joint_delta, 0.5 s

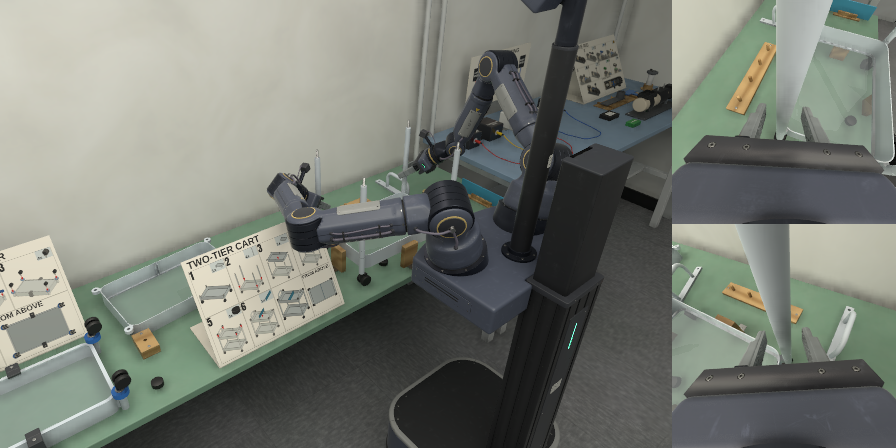R joints 5 53 -16 103 123 33 17, 598 -199 889, 68 39 -62, 49 -87 0, 50. L joints 52 84 71 71 132 -57 -74, 602 183 890, 19 -75 -63, -97 -24 0, 50. Torso joints 585. Base. Camera -612 1062 1791, 66 -51 -55, -62 -79 -1

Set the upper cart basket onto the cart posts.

R506478495528492509494500 L515491508500506483491500 B500500500
